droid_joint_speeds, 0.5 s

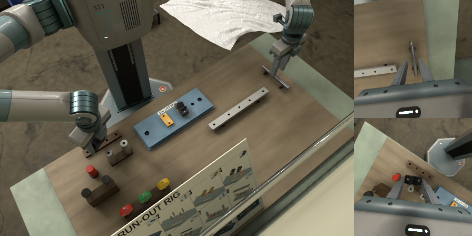R joints 116 44 -118 122 -73 80 38, 470 -244 128, -14 -10 -98, -54 84 -1, 56. L joints 82 80 -83 114 88 -90 43, 474 495 79, 0 0 -100, -15 99 0, 38. Torso joints 635. Base. Camera 959 -162 977, -46 20 -87, 45 89 -4

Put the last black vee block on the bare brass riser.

[-0.06, -0.42, 0.13, 0.01, -0.01, -0.05, -0.28, 0.64, 0.01, 0.00, 0.00, 0.00, 0.00, -0.01, 0.00, 0.70, -0.004, 0.000, 0.000, 0.000]
